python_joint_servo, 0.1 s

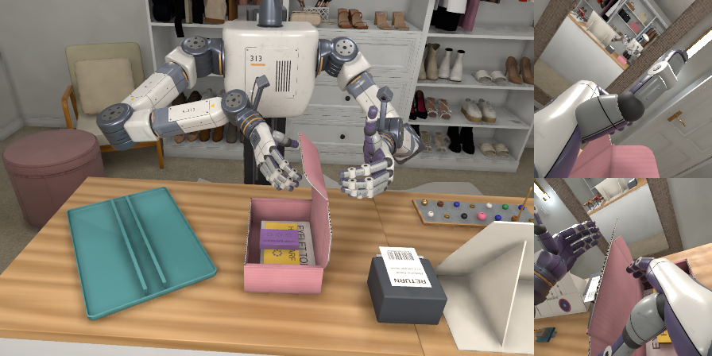R joints 64 37 -71 125 20 -60 134, 538 37 210, 25 87 -43, 95 -30 -5, 96, tips 15 -22 118, 21 114 118, 4 116 120, -13 115 117, -28 113 96. L joints 47 29 -34 97 36 -33 98, 709 80 281, 40 -91 -11, -92 -39 -5, 0, tips 116 -41 50, 21 -54 126, 4 -54 125, -12 -55 122, -26 -59 109. Torso joints 654. Base. Camera 1300 -114 629, -86 8 -51, 8 100 2
right.servo_j([1.116, 0.638, -1.238, 2.177, 0.354, -1.054, 2.344])
right.gripper.move(0.096)
right.move_thumb(0.015, -0.022, 0.118)
right.move_index(0.021, 0.114, 0.118)
right.move_middle(0.004, 0.116, 0.120)
right.move_ring(-0.013, 0.115, 0.117)
right.move_little(-0.028, 0.113, 0.096)
left.servo_j([0.813, 0.515, -0.595, 1.687, 0.621, -0.570, 1.710])
left.gripper.move(0.000)
left.move_thumb(0.116, -0.041, 0.050)
left.move_index(0.021, -0.054, 0.126)
left.move_middle(0.004, -0.054, 0.125)
left.move_ring(-0.012, -0.055, 0.122)
left.move_little(-0.026, -0.059, 0.109)
torso.move(0.654)
base.move(0.000, 0.000, 0.000)

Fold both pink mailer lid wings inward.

right.servo_j([1.223, 0.562, -1.275, 2.223, 0.427, -1.321, 2.349])
right.move_middle(0.004, 0.115, 0.120)
right.move_ring(-0.013, 0.116, 0.117)
right.move_little(-0.028, 0.113, 0.097)
left.servo_j([0.897, 0.544, -0.736, 1.466, 0.839, -0.374, 1.539])
left.move_little(-0.022, -0.059, 0.109)
